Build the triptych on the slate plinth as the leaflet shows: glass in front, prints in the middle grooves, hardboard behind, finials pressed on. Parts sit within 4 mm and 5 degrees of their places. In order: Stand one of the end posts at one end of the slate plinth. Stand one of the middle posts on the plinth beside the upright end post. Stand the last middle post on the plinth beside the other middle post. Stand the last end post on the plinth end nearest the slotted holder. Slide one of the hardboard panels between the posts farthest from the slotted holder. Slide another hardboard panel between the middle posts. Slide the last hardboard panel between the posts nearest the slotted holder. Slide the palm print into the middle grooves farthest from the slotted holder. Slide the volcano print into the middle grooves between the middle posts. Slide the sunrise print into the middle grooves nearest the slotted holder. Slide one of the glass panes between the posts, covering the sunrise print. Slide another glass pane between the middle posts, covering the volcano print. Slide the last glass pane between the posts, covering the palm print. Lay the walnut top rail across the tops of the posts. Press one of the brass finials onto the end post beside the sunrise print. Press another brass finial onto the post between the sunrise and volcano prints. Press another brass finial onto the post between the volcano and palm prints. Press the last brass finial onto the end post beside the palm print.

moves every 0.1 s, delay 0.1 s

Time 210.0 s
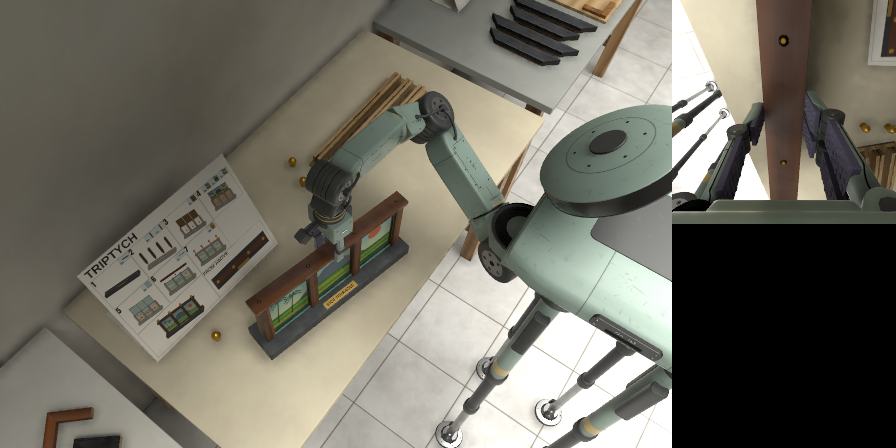C559 R499785407500600500435500576039e553753473

R500505500
hold
hold
R500501500500500500516
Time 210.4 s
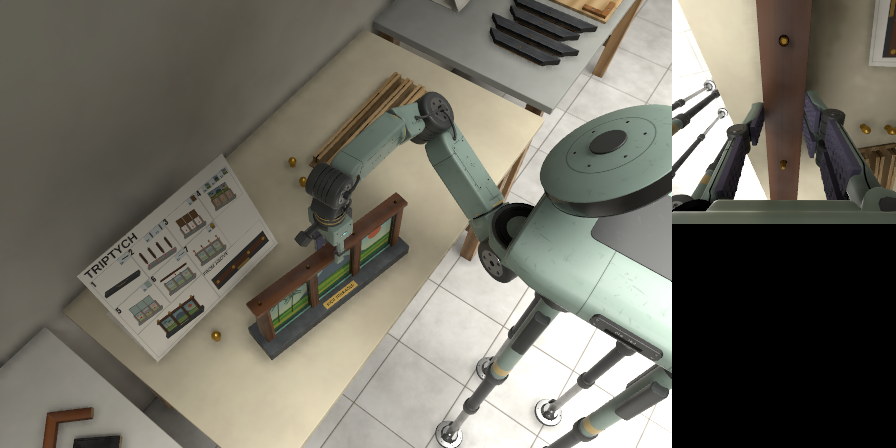C559 R499787407500600501435500576039e553754473

hold
hold
hold
hold
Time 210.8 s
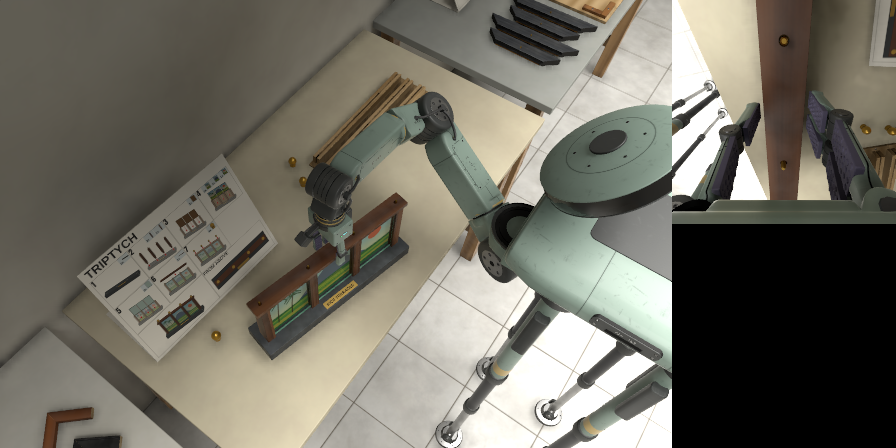C559 R499787407500600501435500576054e553754473

R500496500
R501490500
R501482507500502500500
R500477517500505500490
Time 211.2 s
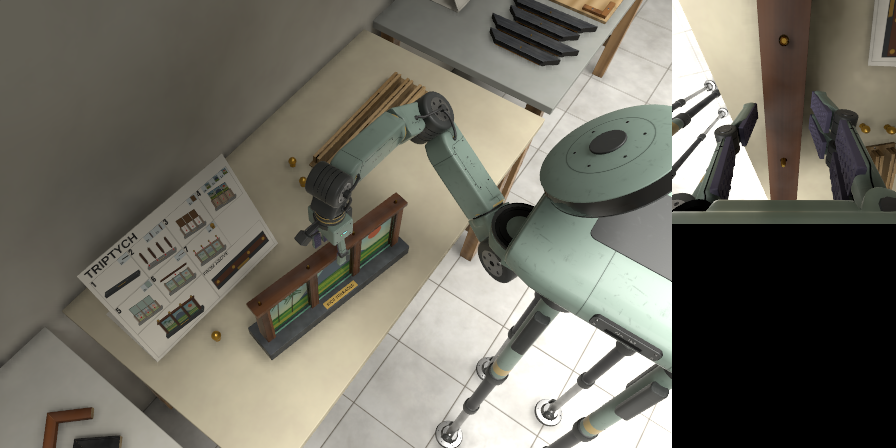C559 R499785407500600501435500576055e553753473

R499480532500510500500
R496487544500514500500
R492498551500516500500
R488507554500517500500
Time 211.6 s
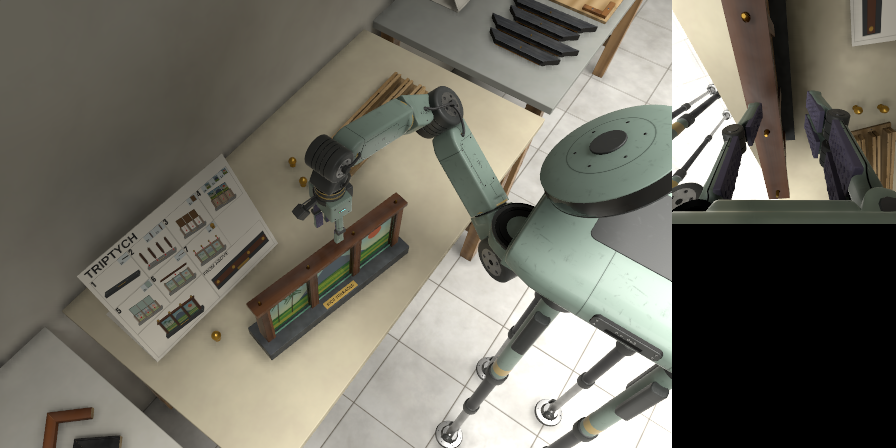C559 R498778419500600501445500584045e559751475

R485515553500517500500
R483520550500516500500
R483525549501517500500
R483529549501517500500
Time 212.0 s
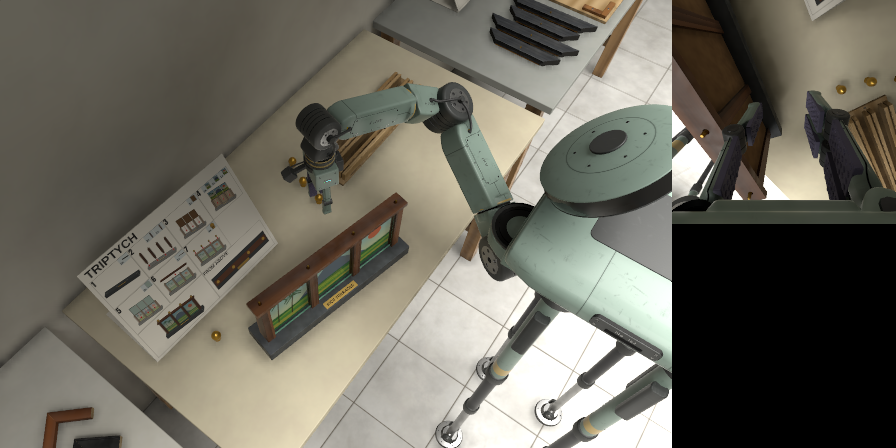C559 R493783440501600500466501594045e565755482

R485531545500517501500
R486533543500517501500
R487536543501517500500
R487537542501516500500
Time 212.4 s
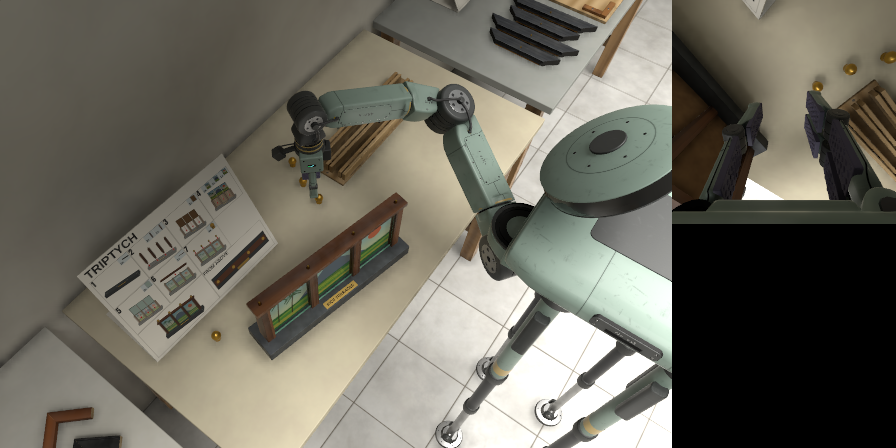C559 R486795459501600499490501600045e568761486

R488538541501516501500
R490539540501517501500
R491540540500517501500
R492538536500516501500
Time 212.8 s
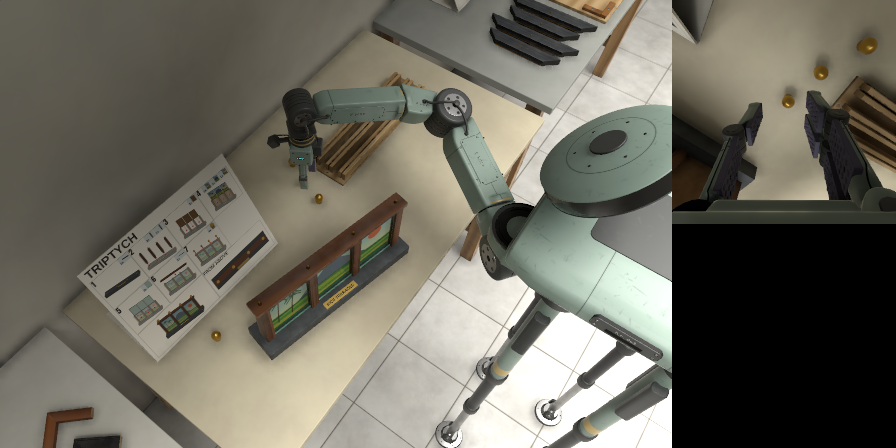C559 R482811477501600500514500599045e568769490

R494533530501513501500
R496523521501509500500
R497512511500505501500
R499504504
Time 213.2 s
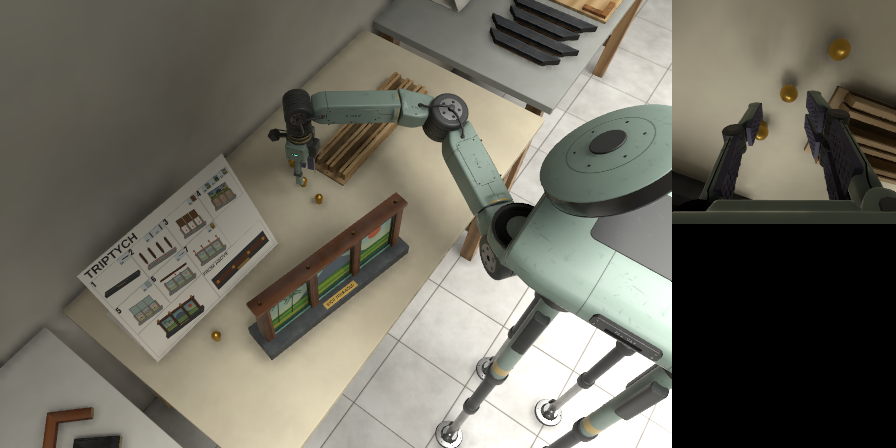C559 R479824489501600500532500595045e568775492

hold
R500499500501500500500
hold
R499504500
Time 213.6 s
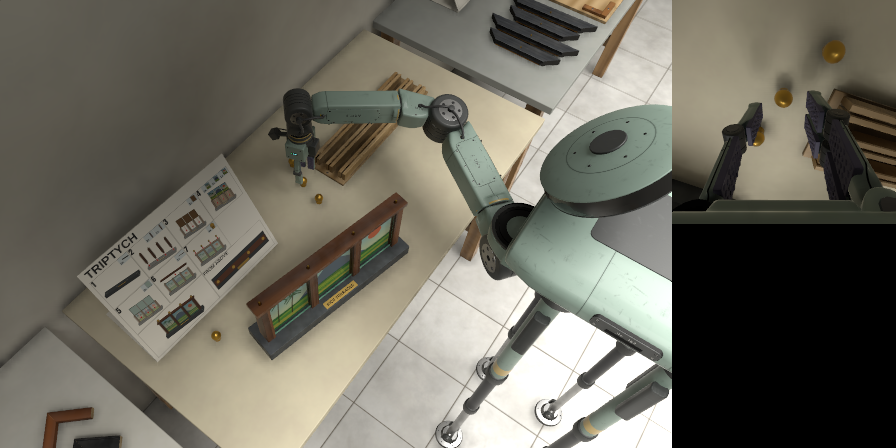C559 R479825490500600500534500594045e569776492

R499510500
R499517499
R499522500501500500486
R499520500
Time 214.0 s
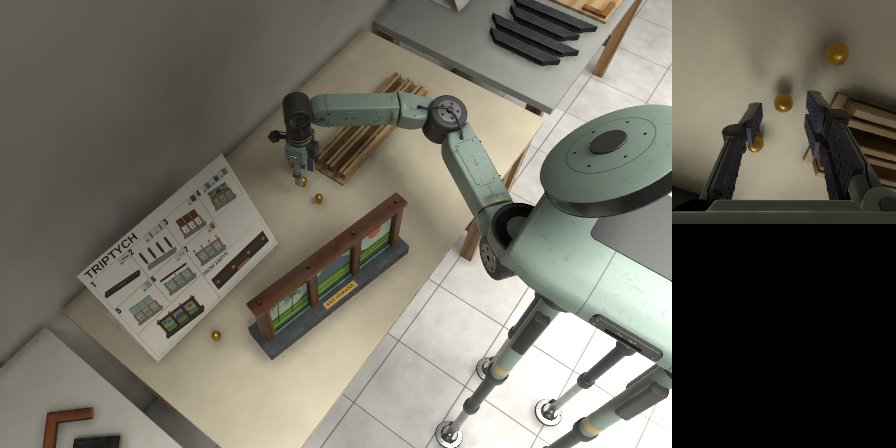C559 R479829490500600500534500594045e568777492

R500514500
R500507500
hold
hold
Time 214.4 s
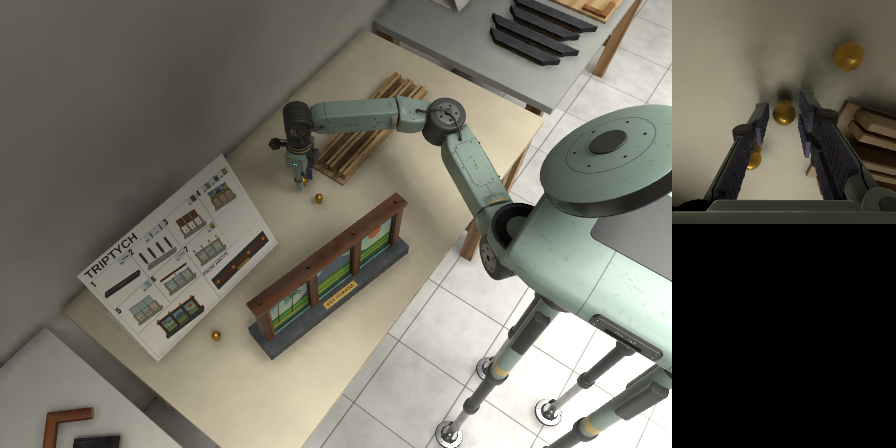C559 R478835490500600501534499594031e568780493

R500499500500500500480
hold
hold
hold
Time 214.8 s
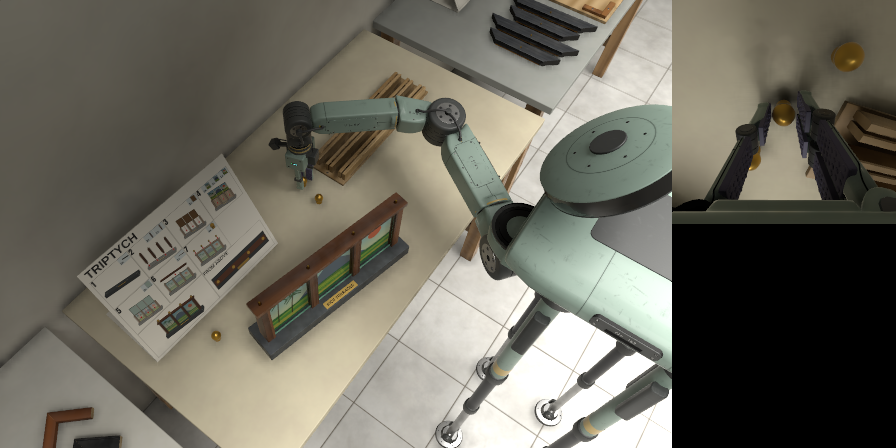C559 R478835490500600501534499594023e568780493

hold
hold
hold
hold
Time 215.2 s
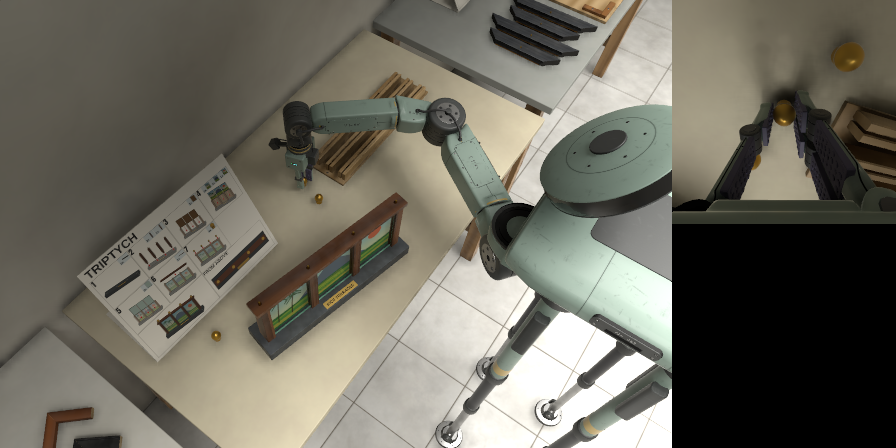C559 R478835490500600501534499594021e568780493

R500495500
R501488499
R503476494499500501500
R506467489497500501500e507491500
R510460481496501502500e511489501
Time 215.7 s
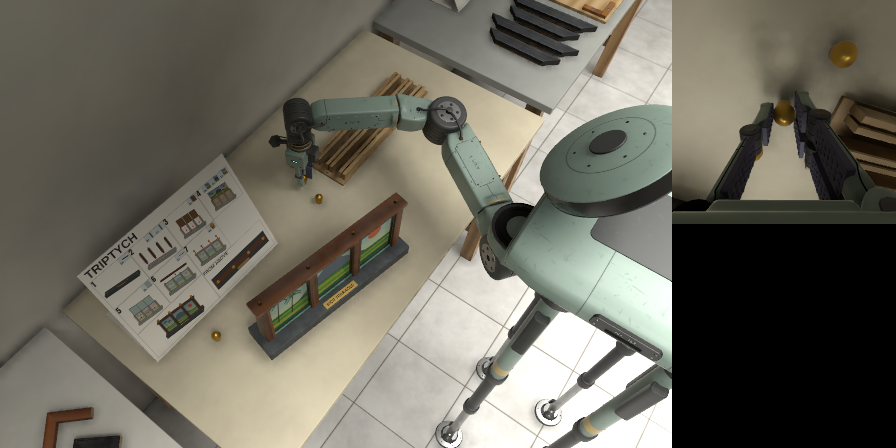C559 R479831489500600500534500594021e569778493

R514459475495501502500e515486501
R518459472495501502500
R521461472495501502500
R524462471496500502500
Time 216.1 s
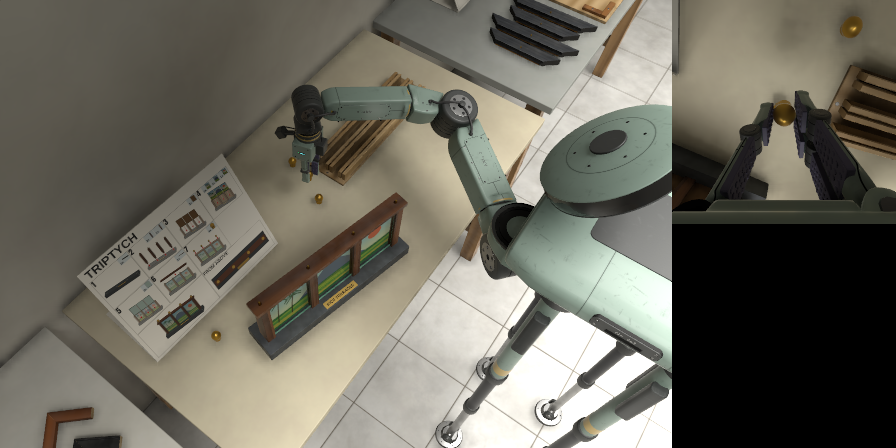C559 R484814480496600495535506593021e574772493

R526463471496500501500
R528464471
R530467471498499500500
R532468471
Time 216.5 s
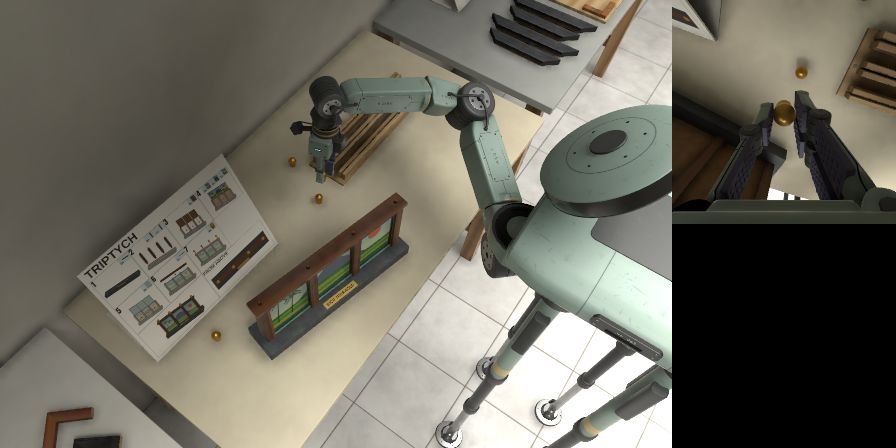C559 R495799469493599490535511593021e583765493

R534469471
R536472471500500498500
R539475471
R541477472502499497500
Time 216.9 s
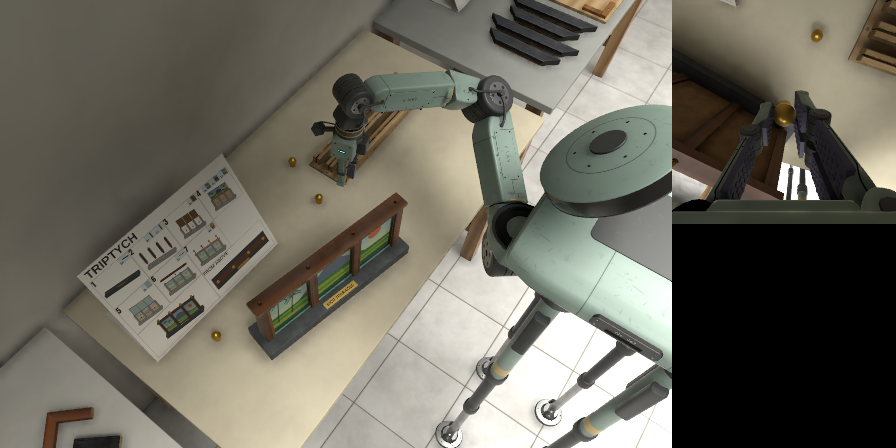C559 R508786457493599490534511593021e591758491

R541480473503499497500
R543483474504499496500
R544486475504500496500
R538493480504500497500
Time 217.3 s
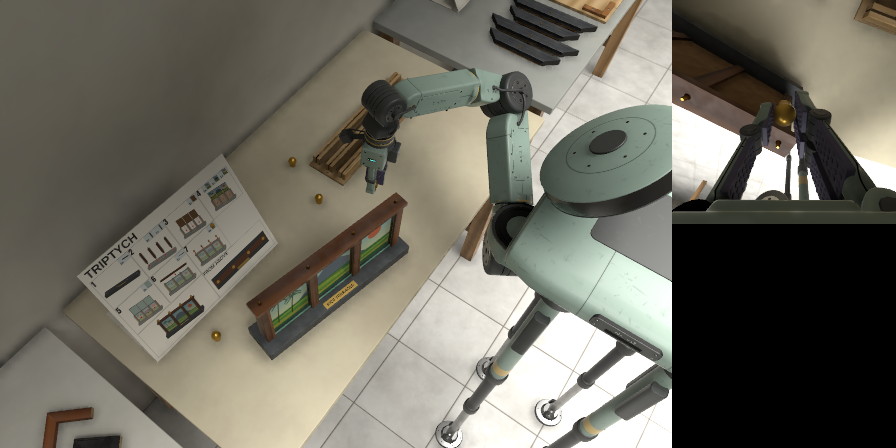C559 R525778446496600495534506594021e601752488

R529499484504500497500
R518503490
R508504495501500498500
hold
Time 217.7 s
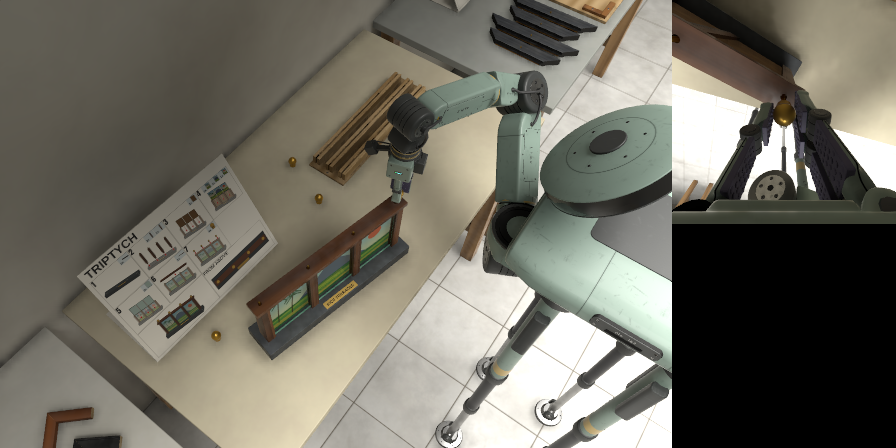C559 R538776439500600501534500594021e607748486

hold
hold
hold
R499501501
R498503501
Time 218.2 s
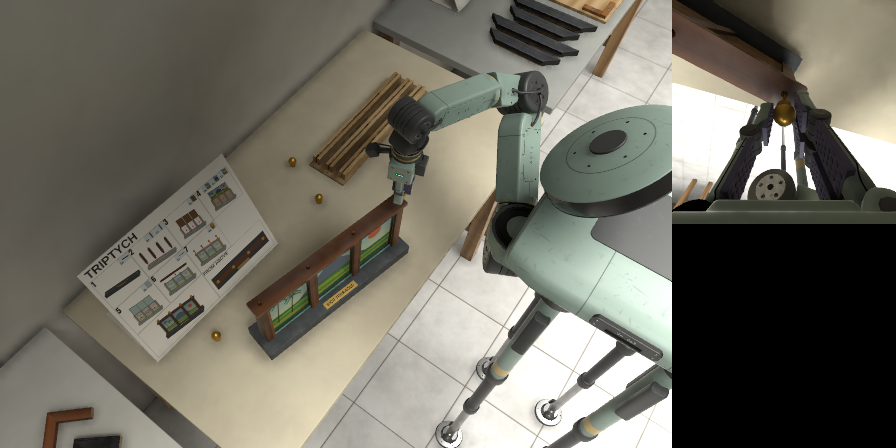C559 R538777438501600501534499594021e607748486

R497504501
R496504501
R497504501500500501500
R498504501
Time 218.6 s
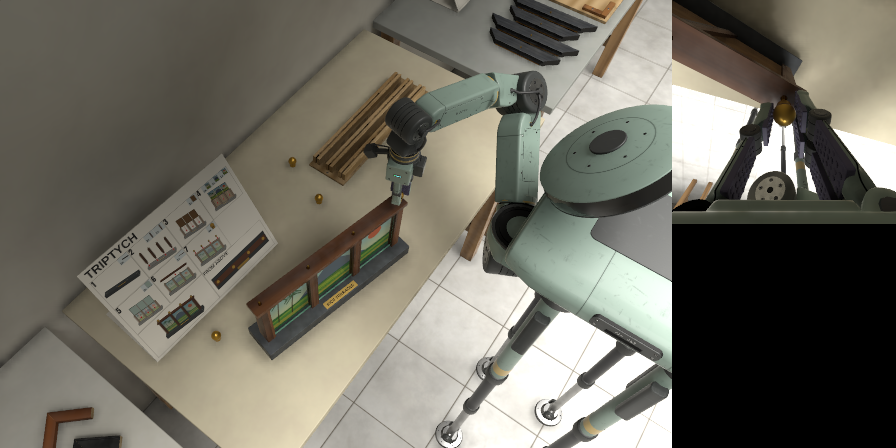C559 R537779439501600501534499594021e606749486

R500504500
R500504500
R500505500
R500505500
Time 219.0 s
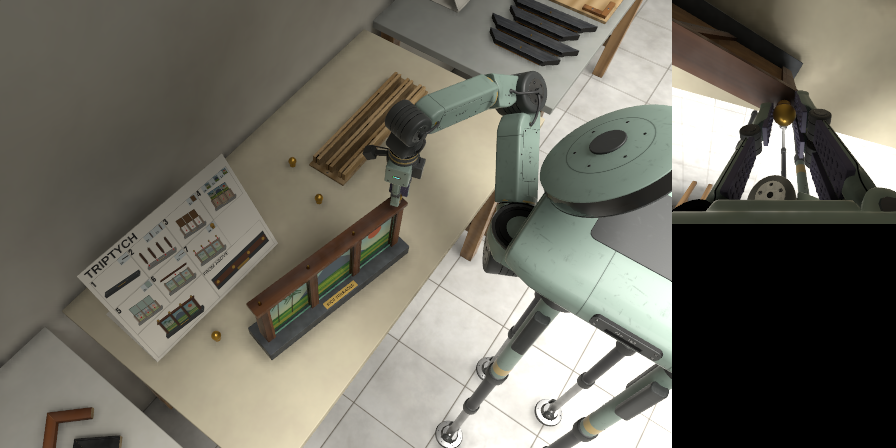C559 R537780439500600501534499594021e607750487

R500505500
R500504500
R500504500
hold
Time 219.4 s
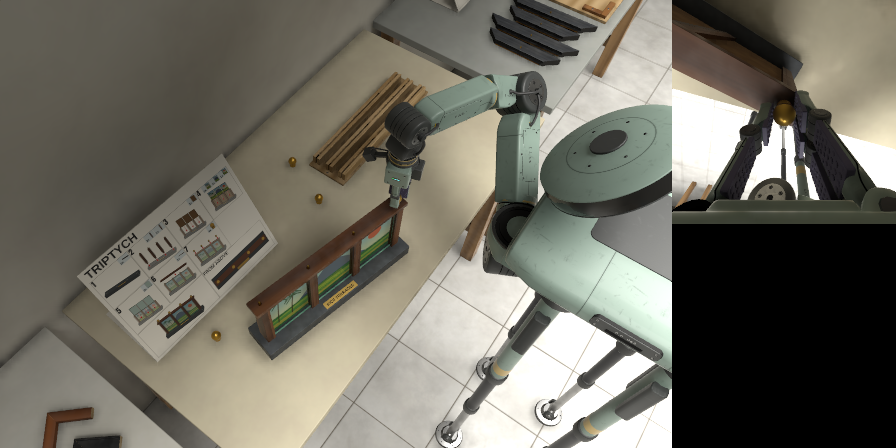C559 R537782439500600501534499594021e607750487

hold
R500500500
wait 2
R500500500
R500500500500500500518
hold
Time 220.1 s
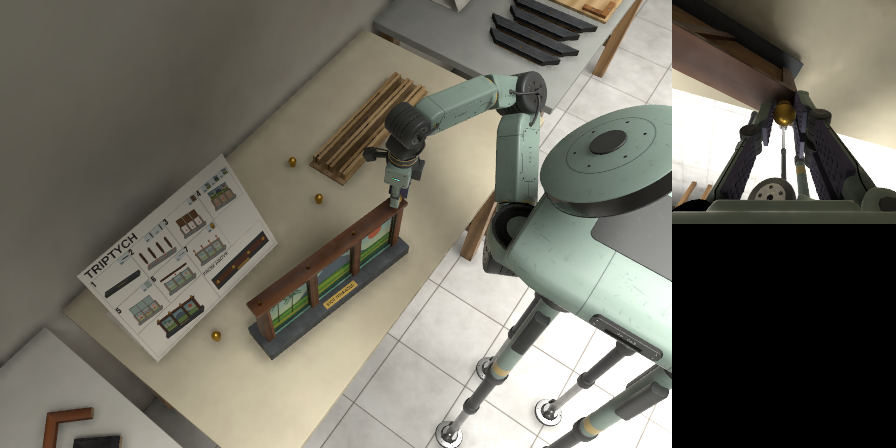C559 R536782439500600501534500594021e607750487

hold
hold
hold
hold
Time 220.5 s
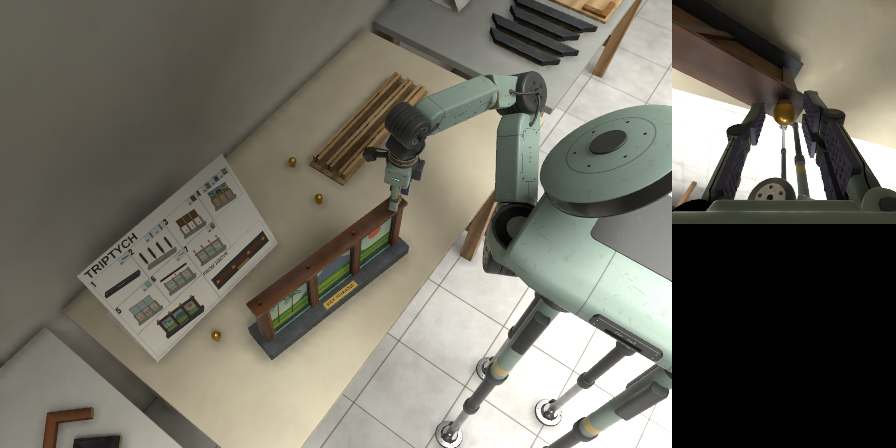C559 R537782439500600501534500594039e607750487

R500499500
R500495500
R497490502500501500500
R488484506500503500500
R477484513500505500506
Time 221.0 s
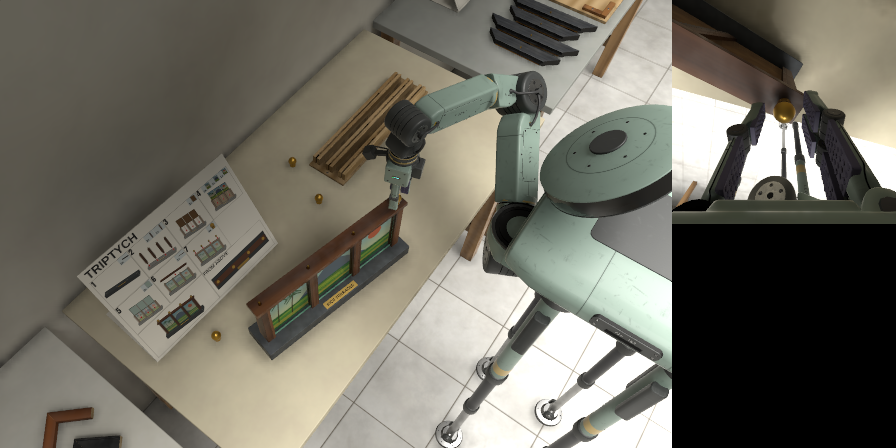C559 R536780439500600500534500594039e607749487

R464488521501509500500e471499500
R457495527501511500500e465505503
R454501532500513500500e469504501
R457506536500514500500e477501498
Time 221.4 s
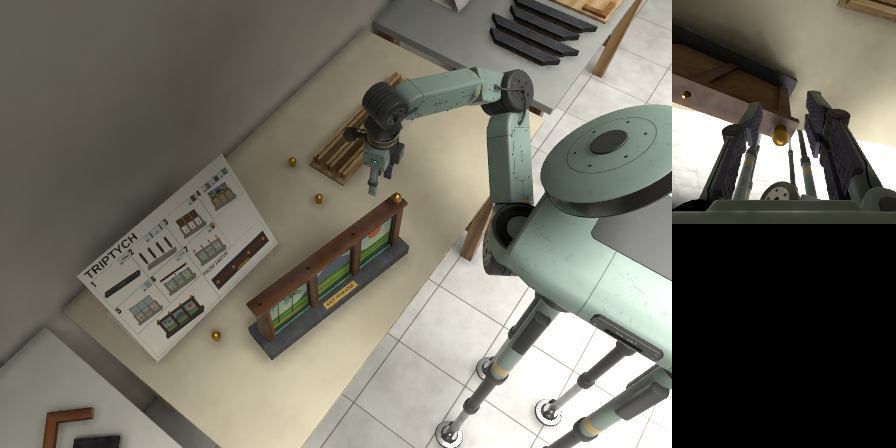C559 R523775447500600501544499590045e596748486

R460510539501515501500e480503499
R463516540501515501500
R466522541501515501500
R469527542501515501500
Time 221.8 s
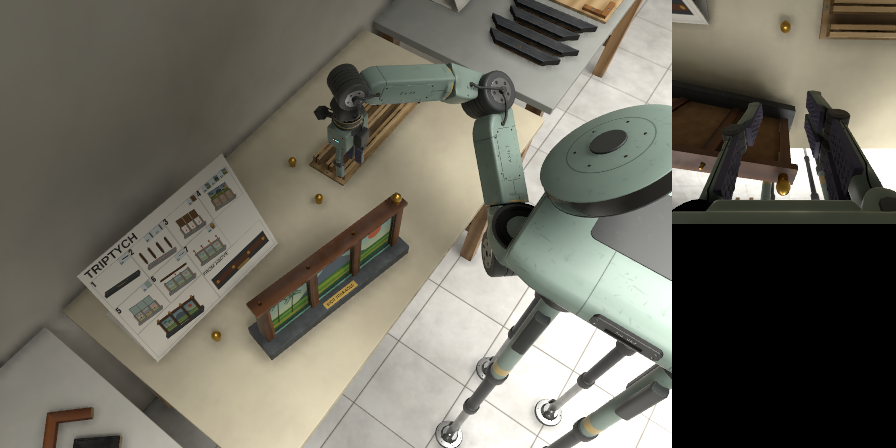C559 R507778462501600500562499579045e587749486

R471530541501515501500
R472533540501516501500
R473536537501516501500
R473539536501517501500
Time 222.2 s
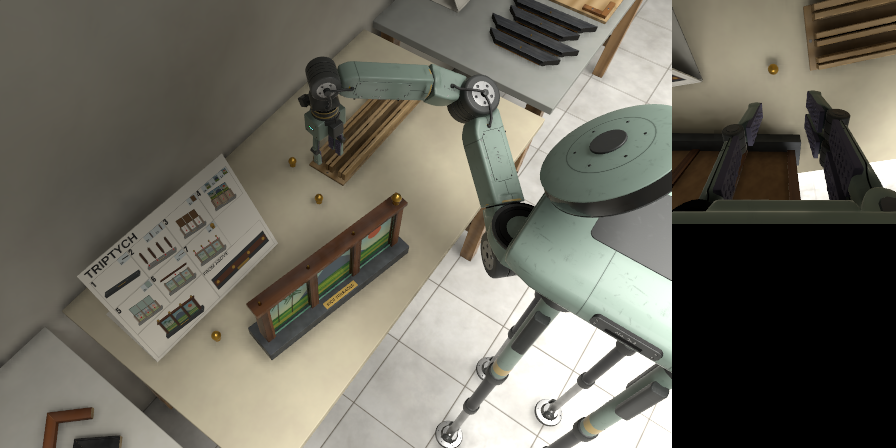C559 R495790479501600500577499564045e580754487

R474540534501516501500
R473540534501516501500
R473541533501516501500
R474541531500516501500
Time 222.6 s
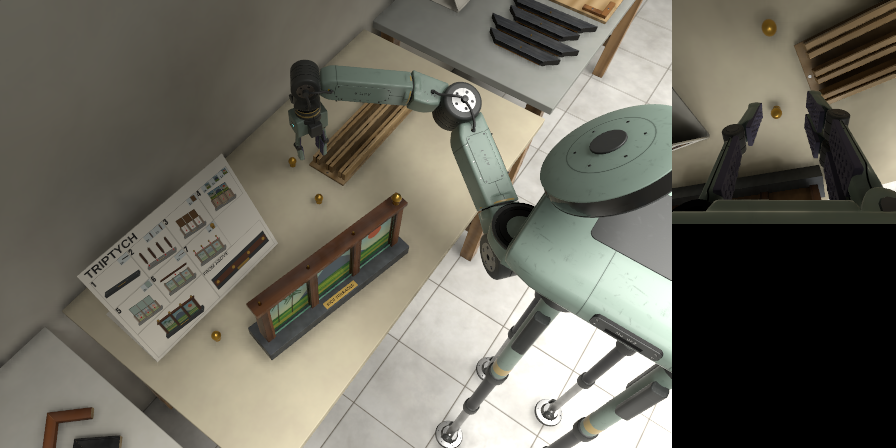C559 R484806493501600500590499545045e571762488

R474541530501516501500
R477536525501515501500
R482528518501511501500
R488519512501507501500
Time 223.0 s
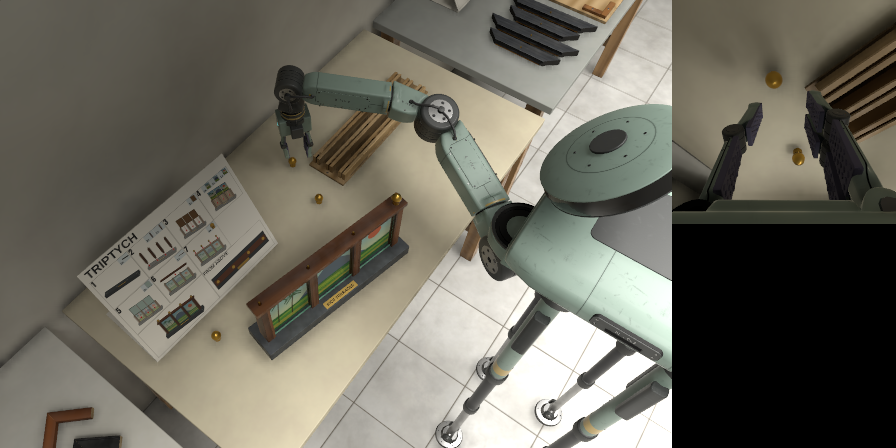C559 R474821505501600500597499524045e561771487

R494508506501503501500
hold
hold
hold
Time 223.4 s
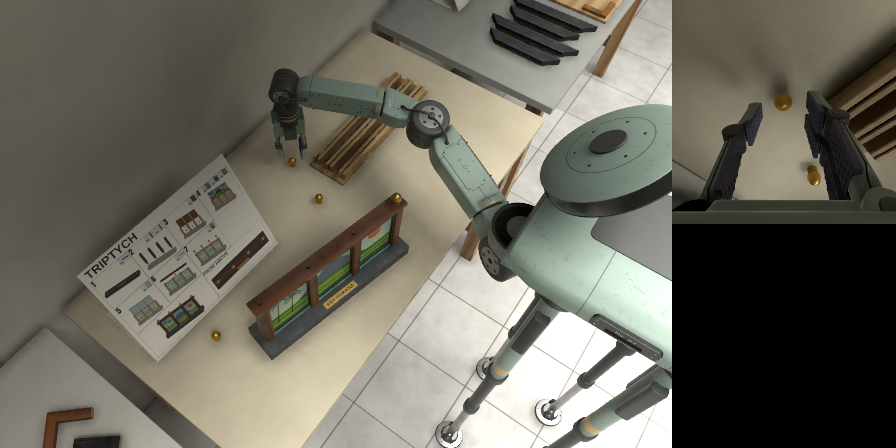C559 R471826508501600500598499518045e557774486

R500505499
R500512499
R500519499
R499521499500500501486
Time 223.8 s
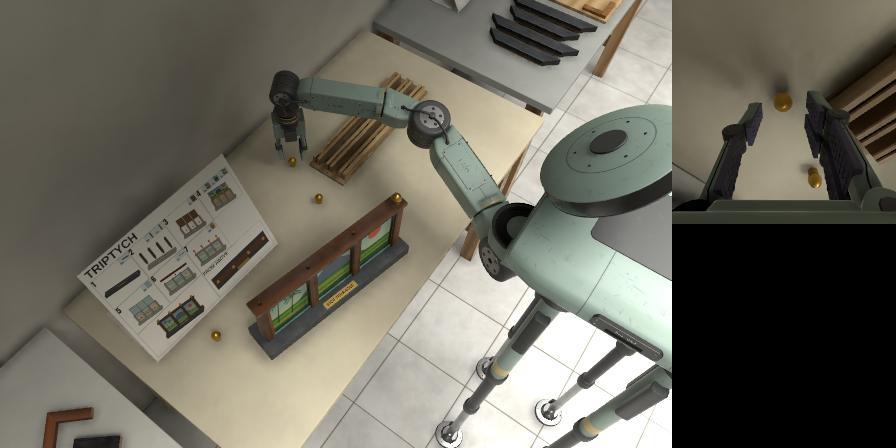C559 R471828508500600500598499518045e558775487

R500517499
R500511500
hold
hold
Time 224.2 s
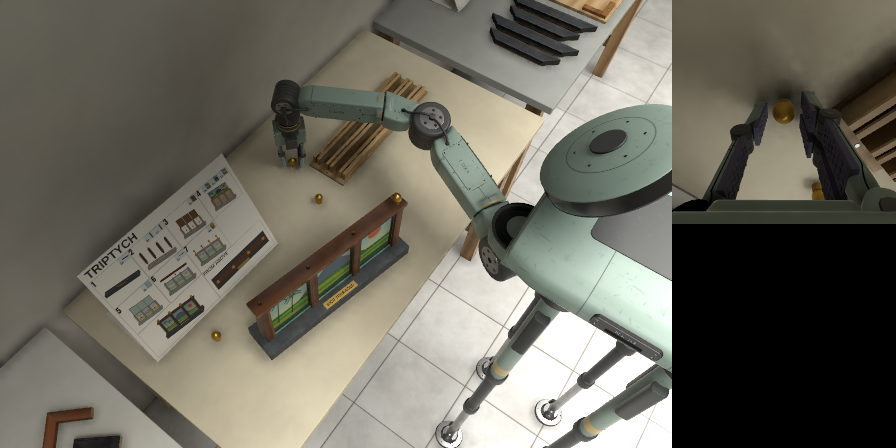C559 R470835508500600500598500518032e559778488

R500500500500500500480
hold
hold
hold
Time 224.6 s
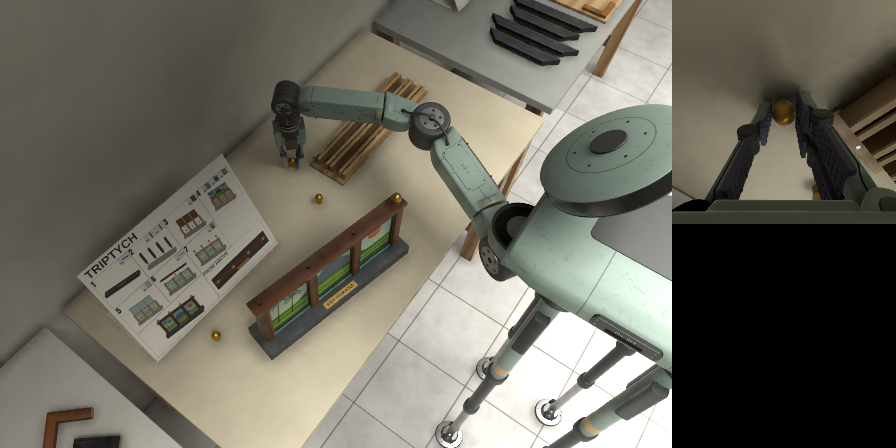C559 R470835508500600500598500518022e559778488

hold
hold
hold
hold
R500494500
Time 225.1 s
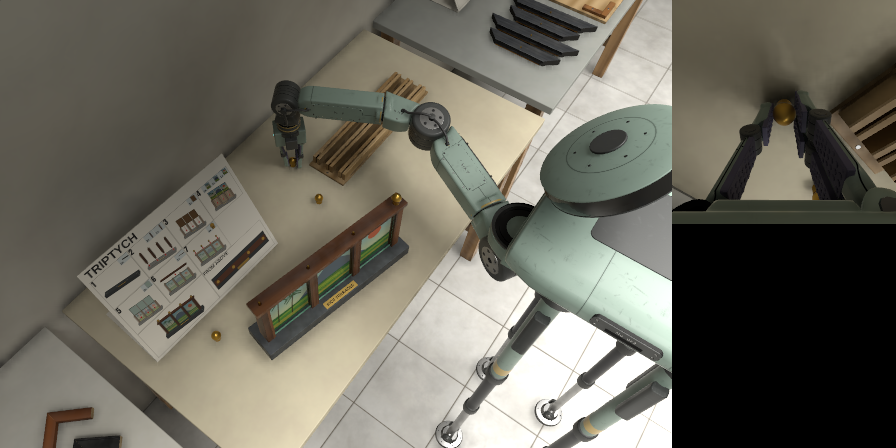C559 R470835508500600500598500518021e559778488

R500487499
R501475493499499501500
R502466484497497501500
R505460474496496501500
